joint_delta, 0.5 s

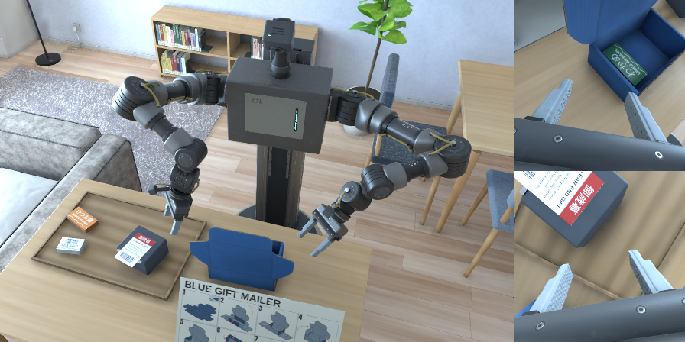R joints 118 22 -127 113 -72 3 49, 522 -264 123, 17 -27 -95, -82 -58 2, 75. L joints 101 57 -109 127 -34 -14 -78, 522 191 145, 46 -56 -70, -78 -63 0, 70. Torso joints 652. Base. Camera 1356 198 1227, -71 -15 -69, -22 98 1

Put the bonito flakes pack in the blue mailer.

R520641413393454531529504 L501500500500499500501500 B500500500
